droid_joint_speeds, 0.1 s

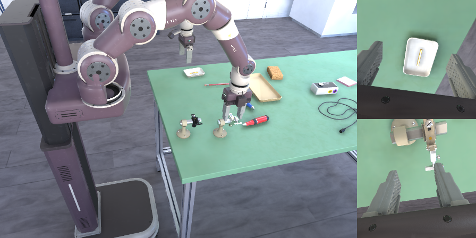R joints -2 48 16 80 1 35 91, 524 -169 131, 0 1 -100, 100 1 0, 50. L joints 22 43 24 81 0 32 -17, 473 358 128, 1 0 -100, -9 100 0, 94. Torso joints 840. Base. Camera 117 -881 766, 20 74 -64, 97 -24 3

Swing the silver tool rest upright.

[0.05, 0.35, -0.19, -0.48, 0.00, 0.32, -0.04, 0.47, 0.00, 0.00, 0.00, 0.00, 0.00, 0.00, 0.00, 0.00, 0.000, 0.000, 0.000, 0.00]
